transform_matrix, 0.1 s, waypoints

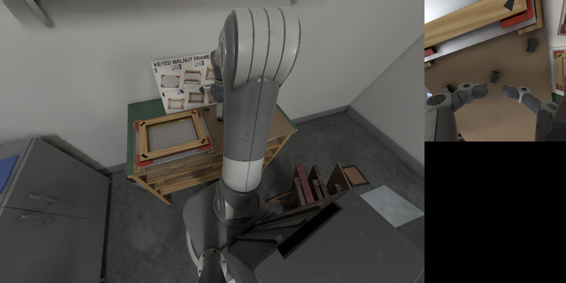R 509 -202 97, 0 0 -100, 84 -54 0, 23, tips 0 -24 158, 30 124 157, 0 22 160, -30 125 157. Base. Head -29 56. Camera 16 122 663, 48 -28 -83, -49 -87 0
matrix: 0.541 0.841 0.002 0.509 0.841 -0.541 0.002 -0.202 0.003 0.000 -1.000 0.097; gripper: 0.023; thumb: 0.000 -0.024 0.158; index: 0.030 0.124 0.157; middle: 0.000 0.022 0.160; ring: -0.030 0.125 0.157
base: 0.000 0.000 0.000
head: -0.511 0.971

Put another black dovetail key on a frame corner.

matrix: 0.672 0.740 0.001 0.502 0.740 -0.672 0.002 -0.208 0.002 -0.001 -1.000 0.075; ring: -0.030 0.124 0.157
head: -0.510 0.969
